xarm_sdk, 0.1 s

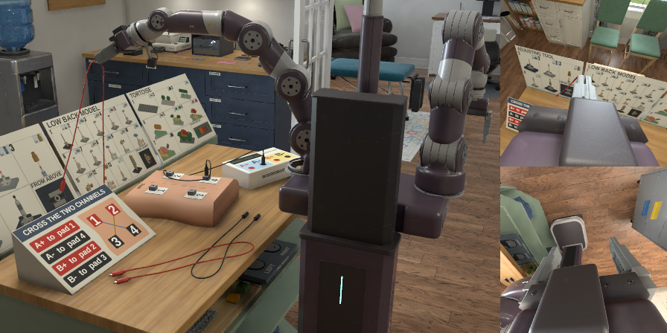R 344 -227 1054, 0 0 -100, 0 -100 0, 94. L -87 791 1290, -20 84 -51, 98 15 -14, 2. Base. Camera -1510 -311 1600, 86 37 -35, 40 -92 0
right.set_servo_cartesian([343.6, -226.8, 1054.3, 179.9, 0.0, 0.0])
right.set_gripper_position(850)
left.set_servo_cartesian([-87.1, 791.5, 1290.3, -164.4, -58.3, 85.1])
left.set_gripper_position(18)
base.move(0.0, 0.0, 0.0)

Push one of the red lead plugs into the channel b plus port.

right.set_servo_cartesian([343.7, -227.1, 1054.2, 180.0, 0.1, 0.0])
left.set_servo_cartesian([-72.9, 786.2, 1306.3, -163.2, -58.9, 82.6])
left.set_gripper_position(2)
base.move(0.1, 0.1, 0.0)
